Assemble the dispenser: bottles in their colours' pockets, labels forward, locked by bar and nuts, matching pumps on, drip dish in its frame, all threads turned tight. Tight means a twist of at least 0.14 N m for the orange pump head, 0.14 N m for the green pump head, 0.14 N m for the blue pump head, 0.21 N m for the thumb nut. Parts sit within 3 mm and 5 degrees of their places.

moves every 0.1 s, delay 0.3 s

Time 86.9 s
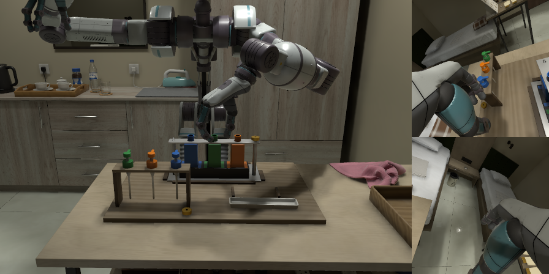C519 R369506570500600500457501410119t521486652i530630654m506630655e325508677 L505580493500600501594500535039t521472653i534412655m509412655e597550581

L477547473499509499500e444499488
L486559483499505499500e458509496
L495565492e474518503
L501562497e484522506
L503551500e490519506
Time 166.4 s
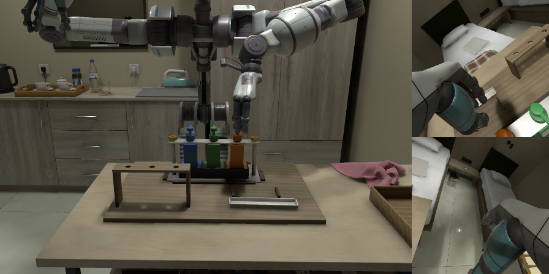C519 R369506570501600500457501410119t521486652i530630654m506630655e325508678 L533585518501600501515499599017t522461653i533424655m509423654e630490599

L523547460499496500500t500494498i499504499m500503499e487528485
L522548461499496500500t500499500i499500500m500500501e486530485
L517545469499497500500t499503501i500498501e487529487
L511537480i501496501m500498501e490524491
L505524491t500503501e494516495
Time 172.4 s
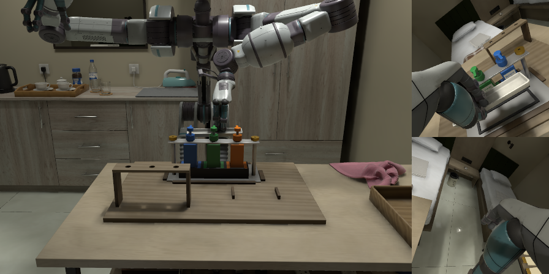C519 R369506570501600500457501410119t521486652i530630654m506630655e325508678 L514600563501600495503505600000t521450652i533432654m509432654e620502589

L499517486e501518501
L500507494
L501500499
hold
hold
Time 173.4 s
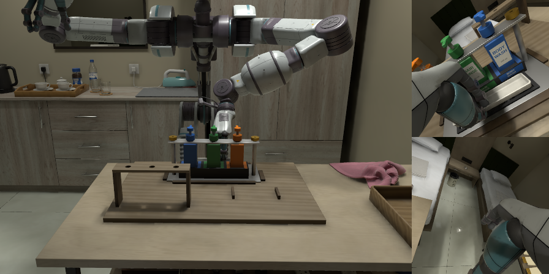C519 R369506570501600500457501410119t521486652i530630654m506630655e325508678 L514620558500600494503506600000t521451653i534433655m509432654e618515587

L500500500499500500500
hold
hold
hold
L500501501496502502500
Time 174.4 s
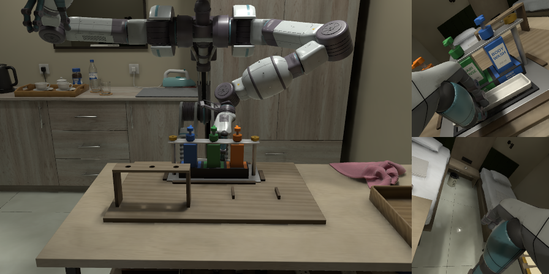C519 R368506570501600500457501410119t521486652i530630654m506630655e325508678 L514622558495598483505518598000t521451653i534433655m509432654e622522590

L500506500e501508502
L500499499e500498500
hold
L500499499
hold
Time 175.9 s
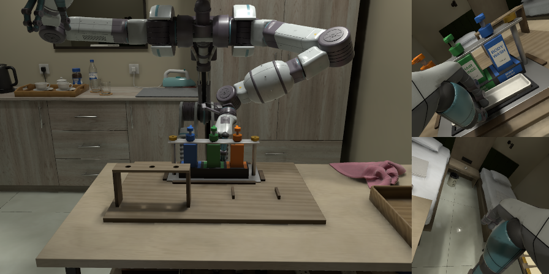C519 R369506570501600500457501410119t521486652i530630654m506630655e325507678 L514623558494598481505519598001t521453653i534431655m509431654e622525591

Li500495500
hold
L500499500m500498500
L500492500t500504500i499496500m500495500
L500483502t500508500i499493500m500492500
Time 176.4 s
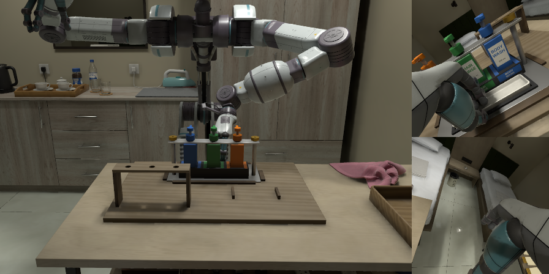C519 R369506570501600500457501410119t521486652i530630654m506630655e325507678 L514623558494598481505519598012t521458653i534425655m509426654e623525591

L501475513t500511500i500490500m500490500e506486503
L504470526502500500500t500512500i500489500m500489500e507482505
L510459530505500499500t500512500i500489500m500489500e515472511
L515450527508500497500i500492500e521463516
L516451519508500497500i500495500e520461518
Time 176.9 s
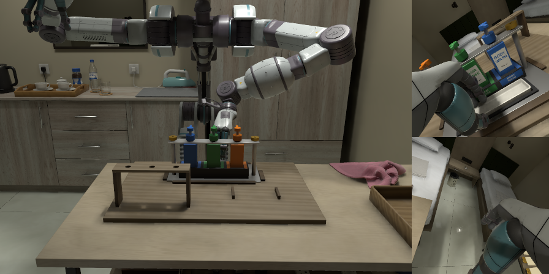C519 R369506570501600500457501410119t521486652i530630654m506630655e325507678 L514615562494598481505519598030t521467653i534417655m509417654e625520592

L510471510506500498500
hold
hold
Lm500499500
hold
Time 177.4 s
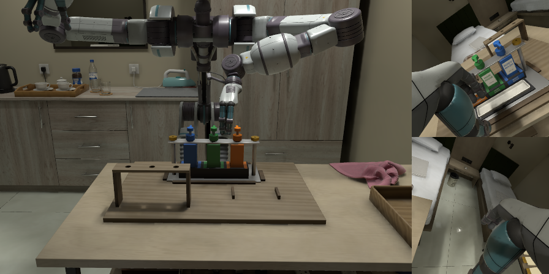C519 R369505570501600500457501410119t521486652i530630654m506630655e325508678 L520596573497600491505509599049t521477653i534407655m509407654e633506599

L501499501
hold
hold
hold
hold
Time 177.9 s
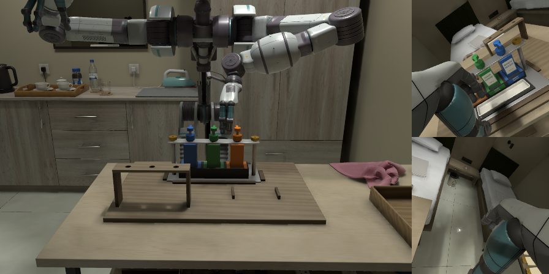C519 R369506570501600500457501410119t521486652i530630654m506630655e325508678 L520596572497600492505508600050t521477653i534407655m509406654e633506599

hold
hold
L500500500
hold
hold
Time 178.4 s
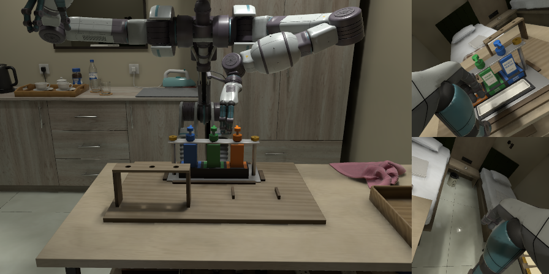C519 R369506570501600500457501410119t521486652i530630654m506630655e325508678 L520596572497600492505508600050t521477653i534407655m509406654e633506599

hold
hold
hold
hold
hold
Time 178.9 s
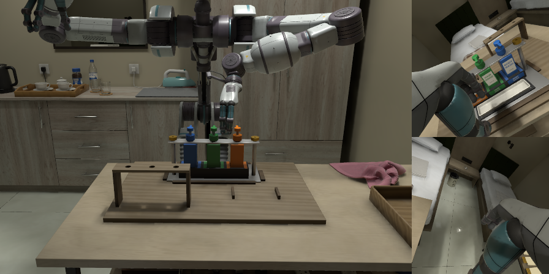C519 R369506570501600500457501410119t521486652i530630654m506630655e325508678 L520596572497600492505508600050t521477653i534407655m509406654e633506599

hold
hold
hold
hold
hold
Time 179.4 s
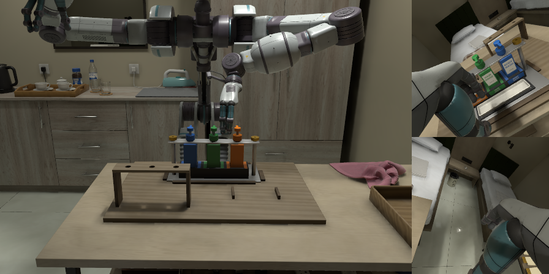C519 R369506570501600500457501410119t521486652i530630654m506630655e325508678 L520596572497600492505508600050t521477653i534407655m509406654e633506599

done
